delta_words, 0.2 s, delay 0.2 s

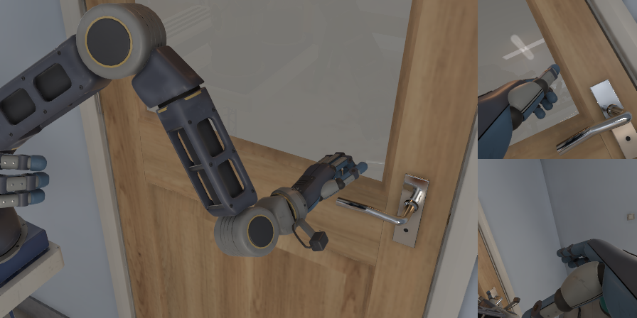R -215 276 421, 66 37 66, 75 -22 -62, 81, tips 13 -10 103, 18 89 104, 3 90 105, -11 90 102. L 180 551 734, 74 57 35, -25 72 -65, 0, tips 54 -80 67, 20 -68 88, 4 -71 93, -11 -66 89. Camera 1611, 0 55 84, 100 1 0

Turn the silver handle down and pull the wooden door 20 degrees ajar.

R right 0 L right 36 down 57 away 12 tipaway 0t501500500i500500500m500499501r500500500
